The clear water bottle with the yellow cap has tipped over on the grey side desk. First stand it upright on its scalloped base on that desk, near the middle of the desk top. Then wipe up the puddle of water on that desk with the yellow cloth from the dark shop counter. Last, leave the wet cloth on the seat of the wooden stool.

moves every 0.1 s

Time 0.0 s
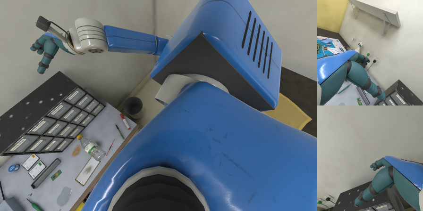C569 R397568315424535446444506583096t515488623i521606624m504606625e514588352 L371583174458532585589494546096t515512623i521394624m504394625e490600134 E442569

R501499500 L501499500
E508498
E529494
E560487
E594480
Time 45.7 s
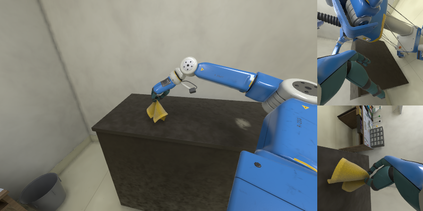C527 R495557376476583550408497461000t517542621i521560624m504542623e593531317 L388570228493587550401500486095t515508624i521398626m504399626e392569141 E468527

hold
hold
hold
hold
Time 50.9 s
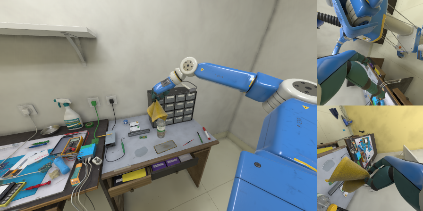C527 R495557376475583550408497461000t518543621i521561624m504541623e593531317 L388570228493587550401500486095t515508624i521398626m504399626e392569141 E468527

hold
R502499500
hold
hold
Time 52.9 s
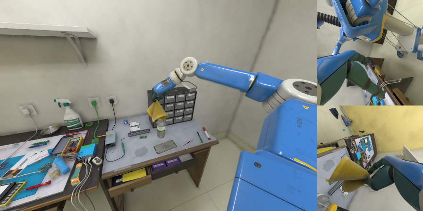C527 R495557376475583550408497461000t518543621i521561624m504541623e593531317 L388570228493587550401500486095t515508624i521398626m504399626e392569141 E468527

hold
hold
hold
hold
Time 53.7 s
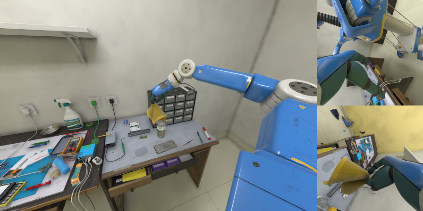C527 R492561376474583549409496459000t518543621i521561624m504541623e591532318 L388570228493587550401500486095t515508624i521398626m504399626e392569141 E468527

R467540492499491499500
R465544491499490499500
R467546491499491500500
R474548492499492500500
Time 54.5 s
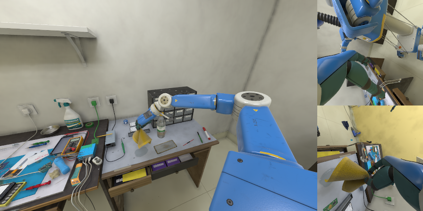C527 R471601370466585541419497441000t518543621i521561624m504541623e578546332 L388570228493587550401500486095t515508624i521398626m504399626e392569141 E468527

R493555497500497500500
R496556498e488523508
R499556499e489525507
R501554499
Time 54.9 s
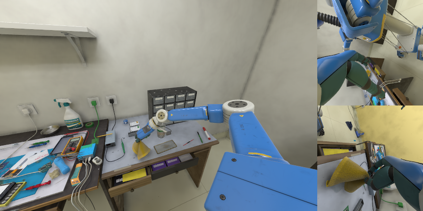C527 R469624370466585540421497439000t518543621i521561624m504541623e573556335 L388570228493587550401500486095t515508624i521398626m504399626e392569141 E468527

R501550499
R501542499
R500533499
R496521498
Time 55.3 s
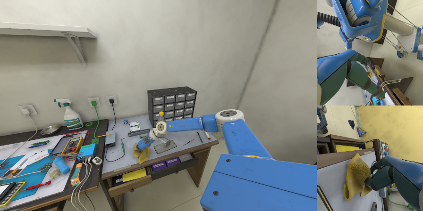C527 R469642369465585540421496439000t518543621i521561624m504541623e571567336 L388570228493587550401500486095t515508624i521398626m504399626e392569141 E468527

R492513494
R498506486
R507503479
R520503485
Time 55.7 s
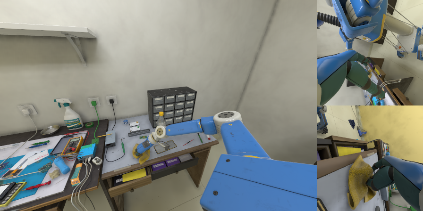C527 R468645365465584541421497439000t516542621i521560623m504541623e570567336 L388570228493587550401500486095t515508624i521398626m504399626e392569141 E468527

R529502498
R526502516 L502498500
R515502530
R497502534
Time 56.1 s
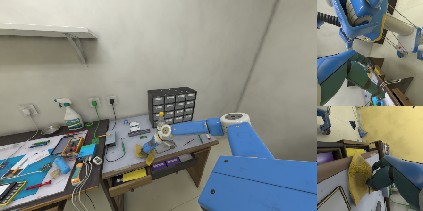C527 R476645370465585540421496439000t517543621i521561624m504541623e575569335 L388570228493586550401500486095t515508624i521398626m504399626e392569142 E468527

R482502530
R470502516
R466502500
R470502482
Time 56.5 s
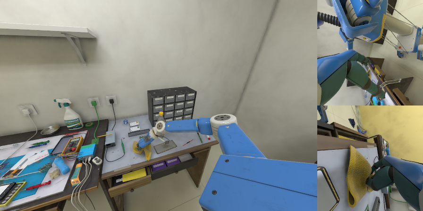C527 R466645377465585540421496439000t517542621i521560623m504541623e565572338 L388570228493587550401500486095t515508624i521398626m504399626e392569141 E468527

R481502469
R499502464
R515501466
R529501478
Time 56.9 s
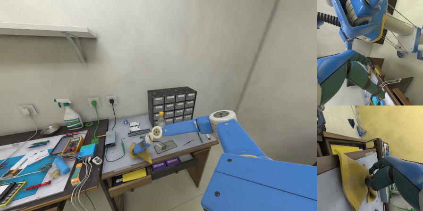C527 R464645365465584541421497439000t516542621i521560624m504541623e567567338 L388570228493587550401500486095t515508624i521398626m504399626e392569141 E468527

R536502492
R535502510
R526502524
R511502534
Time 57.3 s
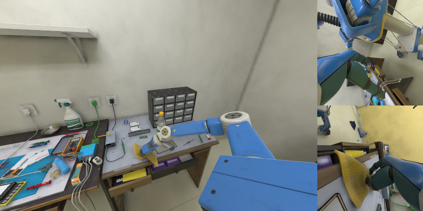C527 R475645367465585540421496439000t516543621i521561624m504541623e576568334 L388570228493586550401500486095t515508624i521398626m504399626e392569141 E468527

R494502535
R478502526
R468501514
R467501495
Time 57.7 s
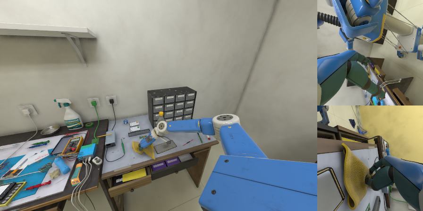C527 R469645377465585540421496439000t516543621i521560623m504541623e567572337 L388570228493587550401500486095t515508624i521398626m504399626e392569141 E468527

R472501480
R486501467
R501501463
R519501469
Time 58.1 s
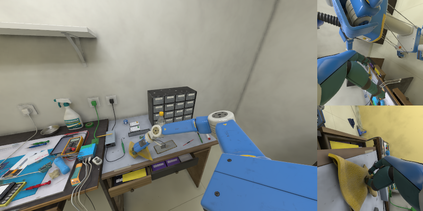C527 R462645367465585541421497439000t516542621i521560624m504541623e565568338 L388570228493587550401500486095t515508624i521398626m504399626e392569141 E468527

R531501480
R536501498
R533501514
R522501528
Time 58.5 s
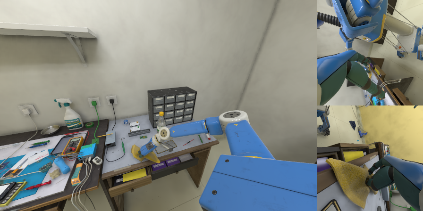C527 R474646365465585540421497439000t516543621i521560624m504541623e575567334 L388570228493586550401500486095t515508624i521398626m504399626e392569141 E468527

R507501534
R489500532
R476500524
R468500509
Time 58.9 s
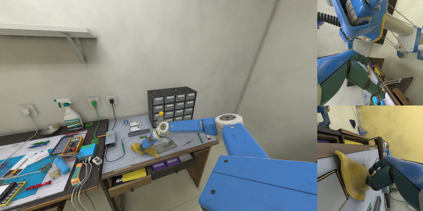C527 R473646376465585540421496439000t517543621i521560624m504541623e569571336 L388570228493587550401500486095t515508624i521398626m504399626e392569141 E468527

R467500495
R477500491
hold
hold
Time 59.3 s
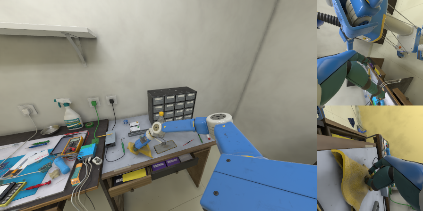C527 R462646375465585540421497439000t516542621i521560623m504541623e563571338 L388570228493587550401500486095t515508624i521398626m504399626e392569141 E468527

hold
hold
R498501484
R497501470
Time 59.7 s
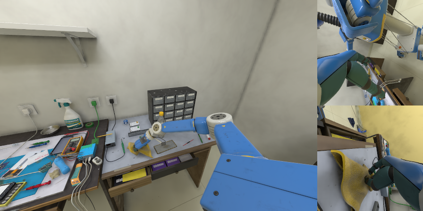C527 R462646373465585540421497439000t516542621i521560623m504541623e563571338 L388570228493587550401500486095t515508624i521398626m504399626e392569141 E468527

R507500465
R521500470
R533500484
R537501500
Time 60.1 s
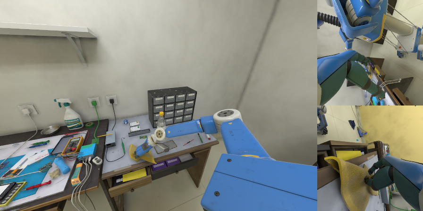C527 R467646363465585541421497439000t516543621i521560624m504541623e571566336 L388570228493587550401500486095t515508624i521398626m504399626e392569141 E468527

R531501518
R520501529
R503501534
R487500532
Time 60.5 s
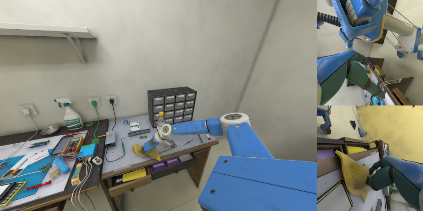C527 R476646372465585540421496439000t516543621i521560624m504541623e574569334 L388570228493586550401500486095t515508624i521398626m504399626e392569141 E468527

R473500521
R466500506
R469500488
R477500474
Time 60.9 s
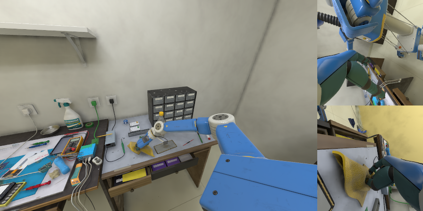C527 R464646375465585540421497439000t516542621i521560623m504541623e564571338 L388570228493587550401500486095t515508624i521398626m504399626e392569141 E468527

R493500466
R508500465
R524500474
R534500487
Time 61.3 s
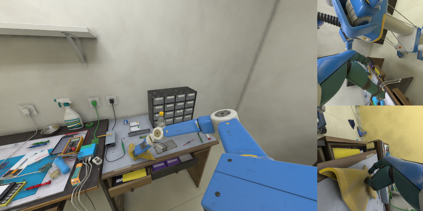C527 R465646363465585540421497439000t516543621i521560624m504541623e569566337 L388570228493587550401500486095t515508624i521398626m504399626e392569141 E468527

R536501505
R530501519
R516501530
R501500535
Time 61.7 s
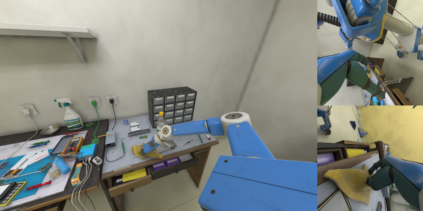C527 R476646369465585540421496439000t516543621i521560624m504541623e575568334 L388570228493586550401500486095t515508624i521398626m504399626e392569141 E468527

R483500530
R471500519
R466501501
R469500486
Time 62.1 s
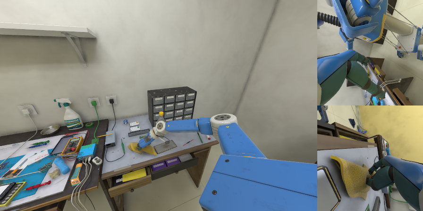C527 R466646377465585540421496439000t516542621i521560623m504541623e566571337 L388570228493587550401500486095t515508624i521398626m504399626e392569141 E468527

R481500472
R494500464
R513500467
R526500475
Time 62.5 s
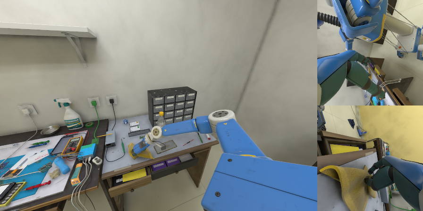C527 R463646365465585540421497439000t516542621i521560624m504541623e566567338 L388570228493587550401500486095t515508624i521398626m504399626e392569141 E468527

R535501491
R536501507
R527501523
R514501532
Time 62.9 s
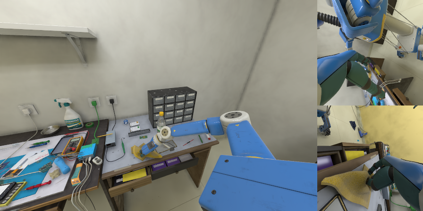C527 R475646367465585540421496439000t516543621i521560624m504541623e576567334 L388570228493586550401500486095t515508624i521398626m504399626e392569141 E468527

R496501534
R481501529
R470500514
R467500499
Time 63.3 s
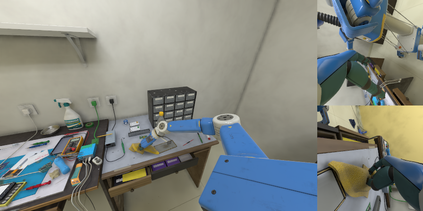C527 R471646377465585540421496439000t516543621i521560624m504541623e568571337 L388570228493587550401500486095t515508624i521398626m504399626e392569141 E468527

R476500482
R489498473
R502485475
R510469485
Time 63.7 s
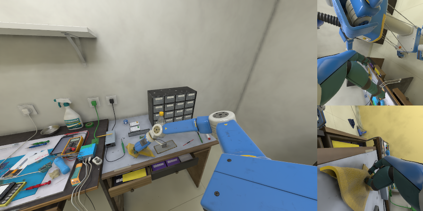C527 R464644369466585540421497439000t517543621i521560624m504541623e566567338 L388570228493587550401500486095t515508624i521398626m504399626e392569141 E468527

R512452496
R511444502
R509439504
R507439504
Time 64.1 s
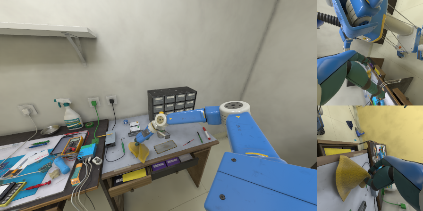C527 R468624369466585540421497439000t517543621i521560624m504541623e573555336 L388570228493587550401500486095t515508624i521398626m504399626e392569141 E468527

R504438502
R503439501
R502440500
R501439500
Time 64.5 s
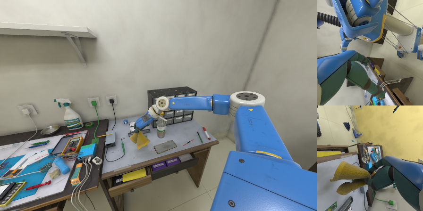C527 R469599369466585540421497439000t517543621i521560624m504541623e576545333 L388570228493587550401500486095t515508624i521398626m504399626e392569141 E468527

R500439500
R500440499
R501450499
R501462500
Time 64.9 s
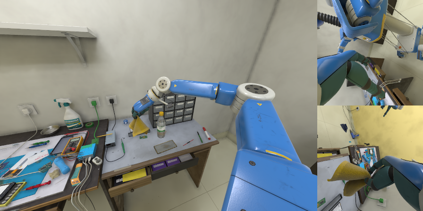C527 R469576369465585540421497439000t517543621i521560624m504541623e576537331 L388570228493587550401500486095t515508624i521398626m504399626e392569141 E468527

R501479500
hold
hold
hold
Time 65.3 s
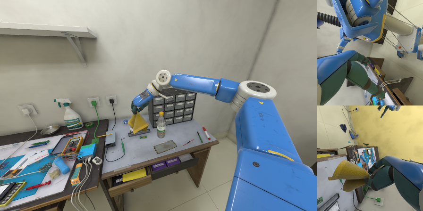C527 R469571370466585540421497439000t517543621i521560624m504541623e576536331 L388570228493587550401500486095t515508624i521398626m504399626e392569141 E468527

R501499499
hold
hold
hold
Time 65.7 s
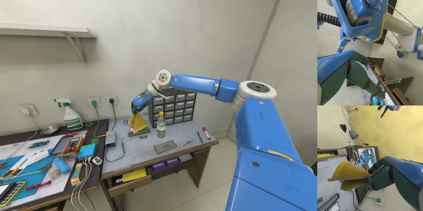C527 R469571369466585540421497439000t517543621i521560624m504541623e576536331 L388570228493587550401500486095t515508624i521398626m504399626e392569141 E468527

hold
hold
hold
hold
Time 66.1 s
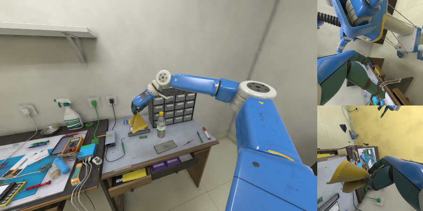C527 R469571369466585540421497439000t517543621i521560624m504541623e576536331 L388570228493587550401500486095t515508624i521398626m504399626e392569141 E468527

hold
hold
hold
hold
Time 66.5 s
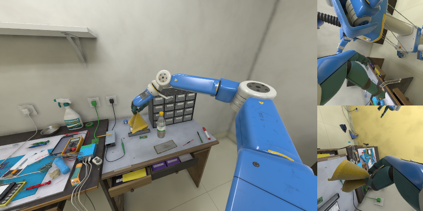C527 R469571369466585540421497439000t517543621i521560624m504541623e576536331 L388570228493587550401500486095t515508624i521398626m504399626e392569141 E468527

hold
hold
hold
hold
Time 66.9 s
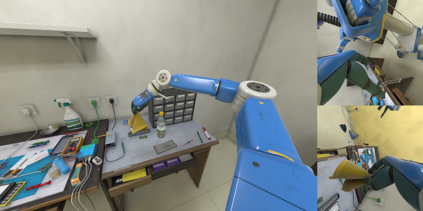C527 R469571369466585540421497439000t517543621i521560624m504541623e576536331 L388570228493587550401500486095t515508624i521398626m504399626e392569141 E468527

hold
hold
hold
hold
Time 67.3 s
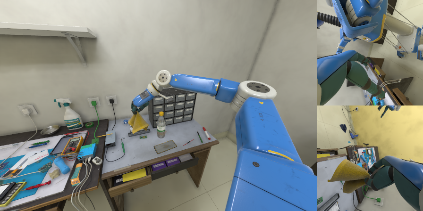C527 R469571369466585540421497439000t517543621i521560624m504541623e576536331 L388570228493587550401500486095t515508624i521398626m504399626e392569141 E468527

hold
hold
hold
hold
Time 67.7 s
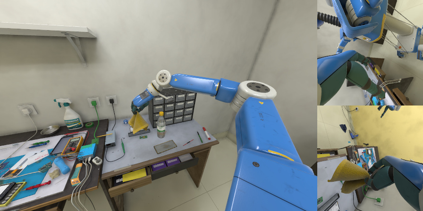C527 R469571369466585540421497439000t517543621i521560624m504541623e576536331 L388570228493587550401500486095t515508624i521398626m504399626e392569141 E468527

hold
hold
hold
hold
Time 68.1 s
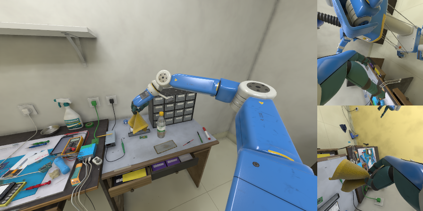C527 R469571369466585540421497439000t517543621i521560624m504541623e576536331 L388570228493587550401500486095t515508624i521398626m504399626e392569141 E468527

hold
hold
hold
hold
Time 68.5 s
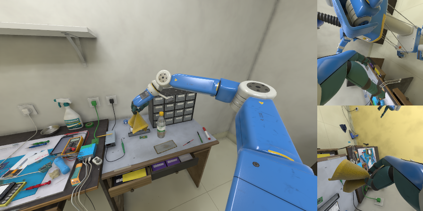C527 R469571369466585540421497439000t517543621i521560624m504541623e576536331 L388570228493587550401500486095t515508624i521398626m504399626e392569141 E468527

hold
hold
hold
hold
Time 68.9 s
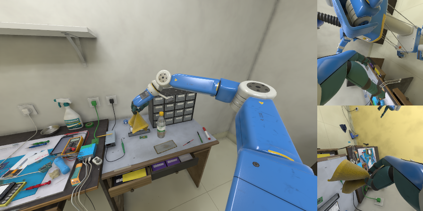C527 R469571369466585540421497439000t517543621i521560624m504541623e576536331 L388570228493587550401500486095t515508624i521398626m504399626e392569141 E468527

hold
hold
hold
hold
